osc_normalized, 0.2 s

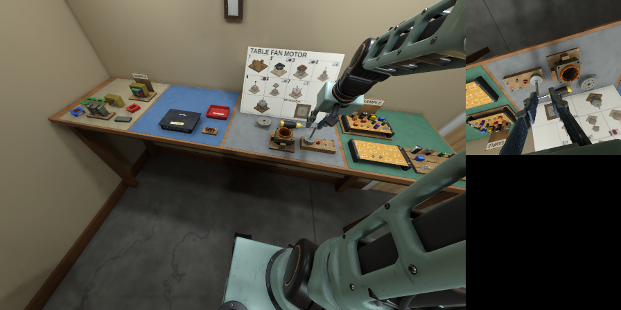R 508 -43 141, 42 1 -91, 0 100 1, 30. Base. Camera -7 152 522, 61 14 -78, 22 -98 0

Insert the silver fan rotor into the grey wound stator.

[0.043, -0.082, -0.099, -0.001, 0.025, 0.003, 0.57, 0.000, 0.000, 0.000]
